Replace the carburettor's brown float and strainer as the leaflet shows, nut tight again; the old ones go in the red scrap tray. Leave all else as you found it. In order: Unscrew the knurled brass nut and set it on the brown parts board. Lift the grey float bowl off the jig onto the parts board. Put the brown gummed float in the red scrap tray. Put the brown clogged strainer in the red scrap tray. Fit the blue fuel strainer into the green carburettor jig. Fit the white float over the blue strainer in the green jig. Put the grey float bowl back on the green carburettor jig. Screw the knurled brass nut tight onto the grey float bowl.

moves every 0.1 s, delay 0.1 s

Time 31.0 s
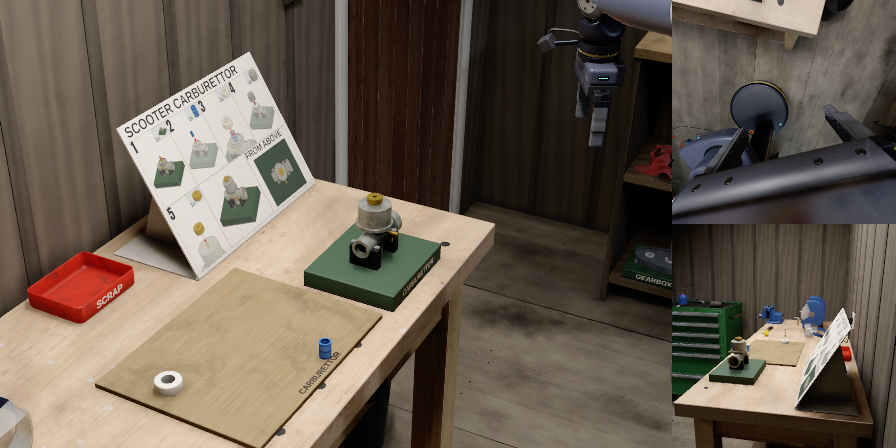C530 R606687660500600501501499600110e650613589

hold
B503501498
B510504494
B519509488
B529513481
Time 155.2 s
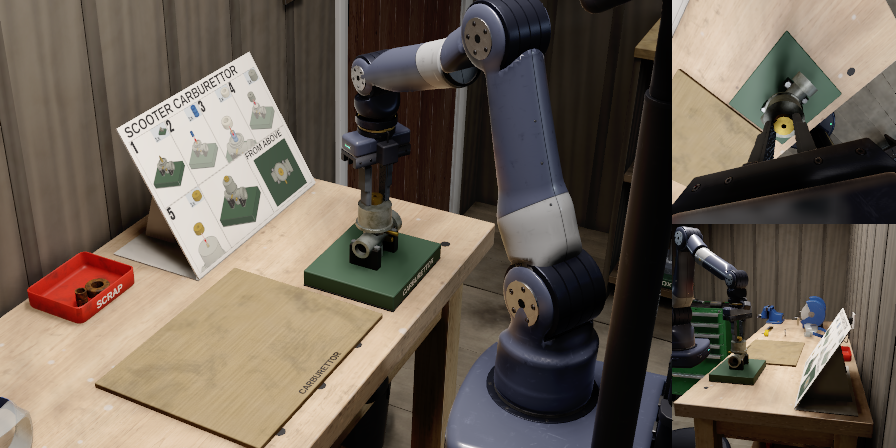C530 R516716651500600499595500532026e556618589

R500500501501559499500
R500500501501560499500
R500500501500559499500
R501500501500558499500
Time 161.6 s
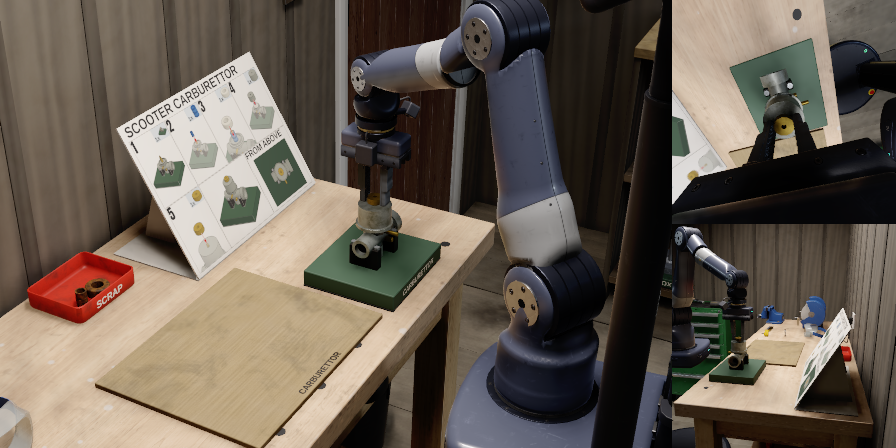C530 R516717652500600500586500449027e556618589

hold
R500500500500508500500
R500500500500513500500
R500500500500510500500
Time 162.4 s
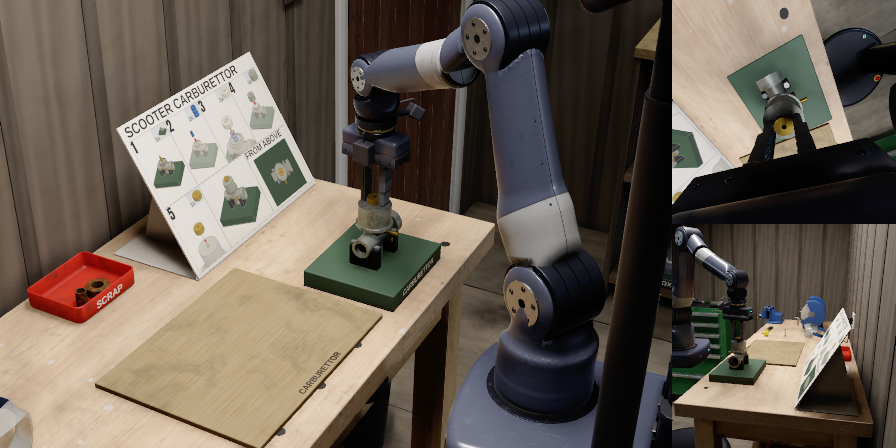C530 R516717652500600500578500437026e556618589

R500500500500514500500
hold
hold
R500499500500506500500
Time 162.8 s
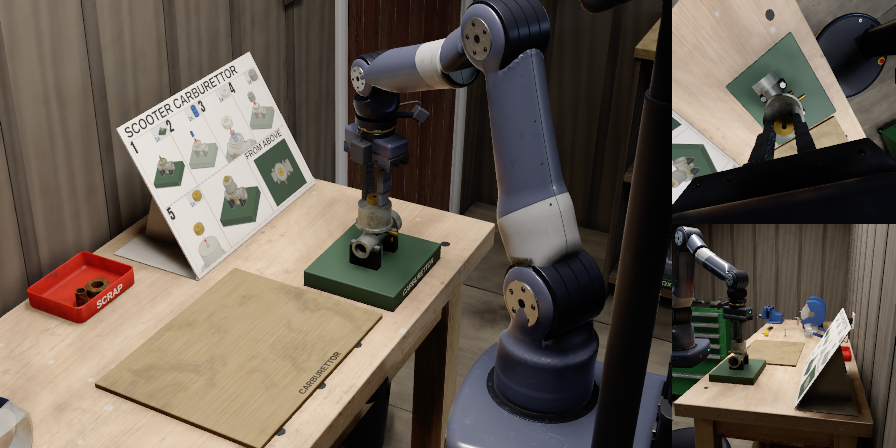C530 R516717652500600500568500426026e556618589

R500499500500510500500
R500499500500508500500
hold
hold
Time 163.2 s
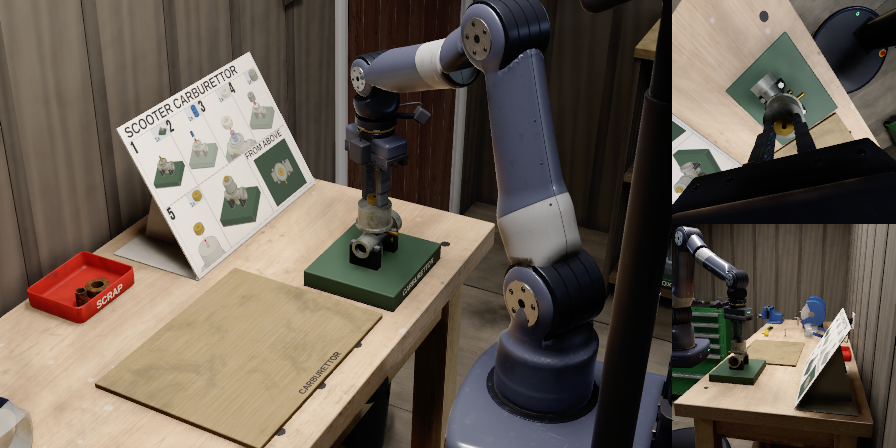C530 R516717652500600500561500421026e556618589

R500500500500502500520
hold
hold
hold
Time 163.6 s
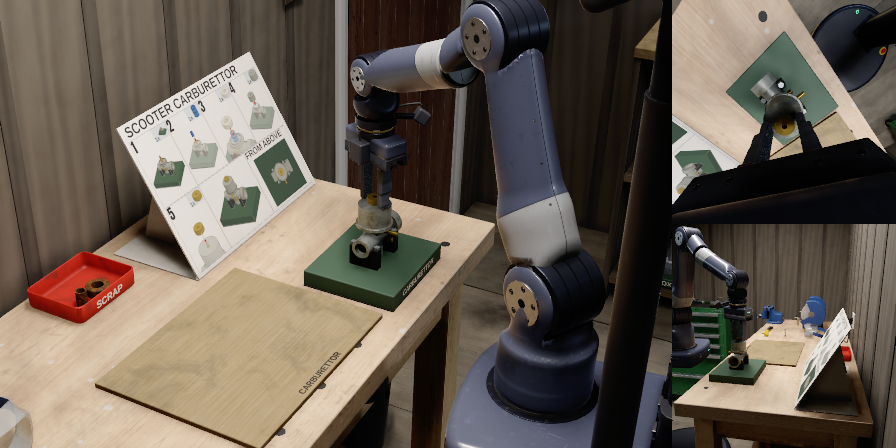C530 R516717652500600500560500420044e556618589

R501498499
R501491499
R500484500500499500506
R500477501500495500500
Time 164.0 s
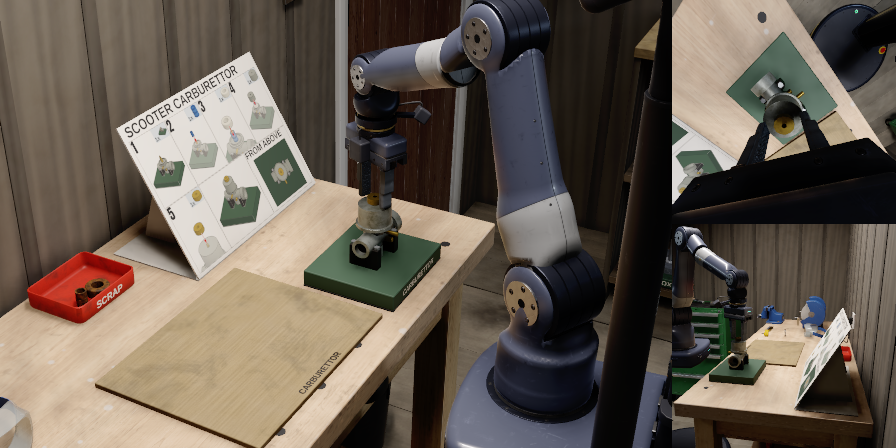C530 R516714652500600500560500420046e557617588

R499472503500490500511
R497470505500480500500
R495472508500471500511
R494472509500468500500
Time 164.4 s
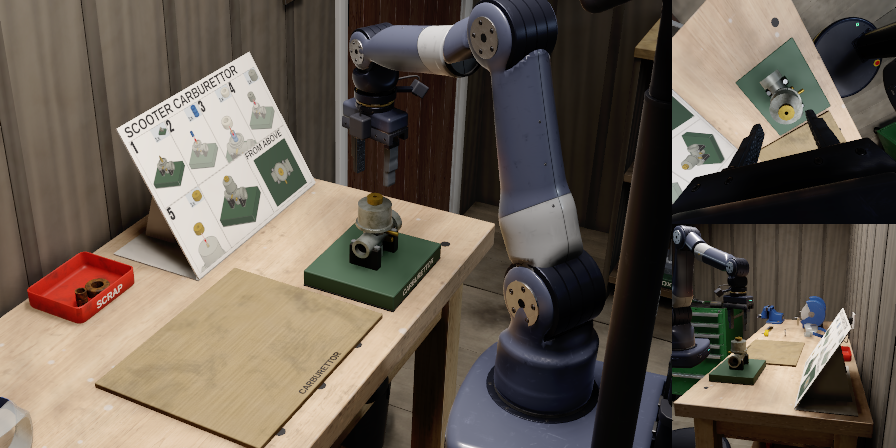C530 R514701654500600500580500441070e558617586

R495472508500469500507
R496476507500473500500
R497482506500479500500
R498488504500485500500
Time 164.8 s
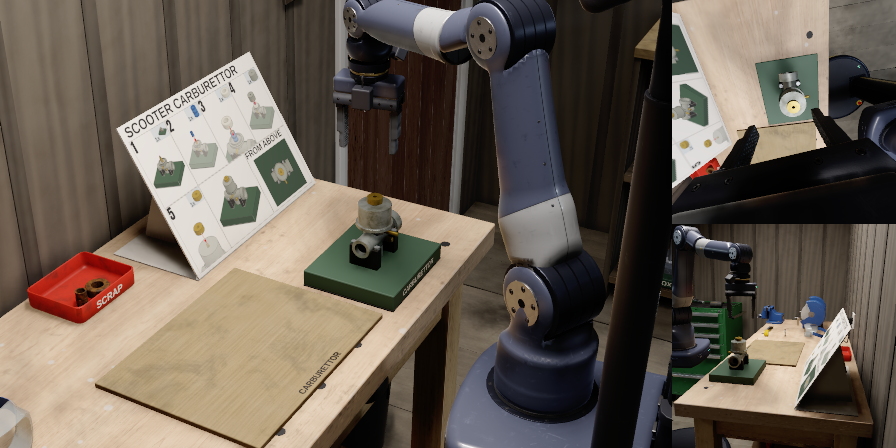C530 R512691657500600500597500477077e557617587

R499493502500491500500
R499496501500495500500
R500498500500499500503
hold
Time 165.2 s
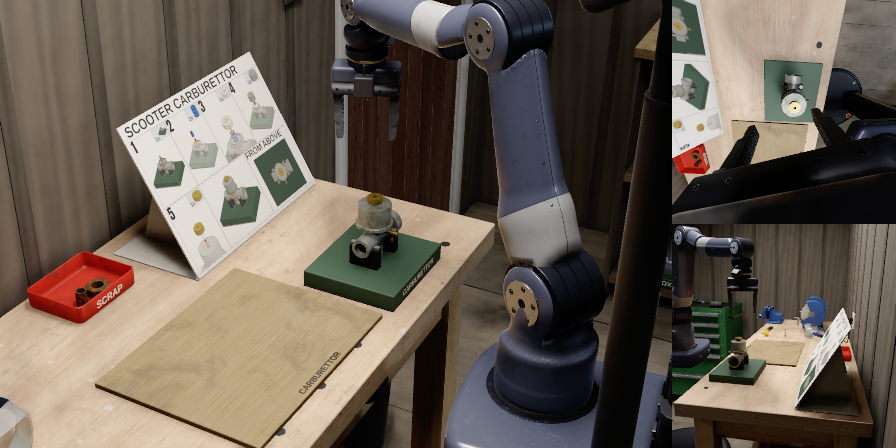C530 R512689658500600500599500486077e557617588

hold
hold
hold
hold
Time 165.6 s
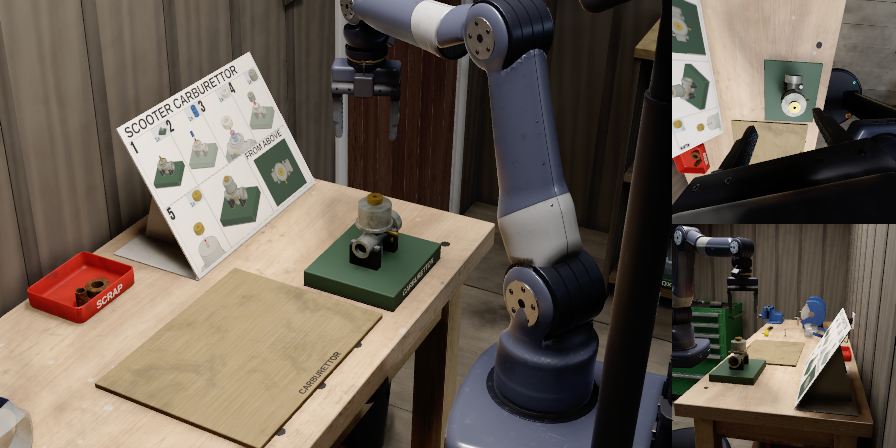C530 R512689658500600500599500485080e557617588

hold
hold
hold
hold
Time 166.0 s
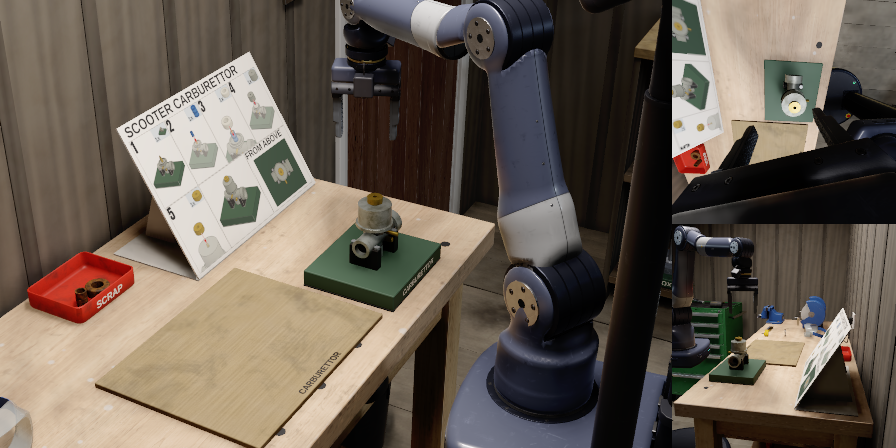C530 R512689658500600500599500485080e557617588

hold
hold
hold
hold
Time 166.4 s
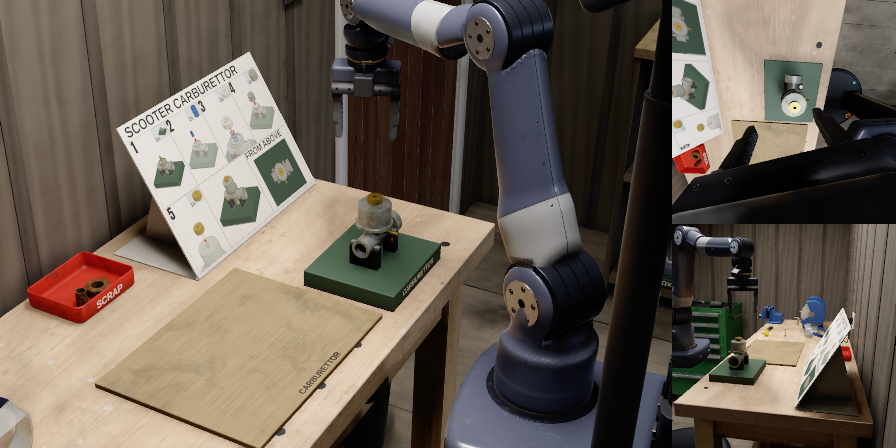C530 R512689658500600500599500485080e557617588

done
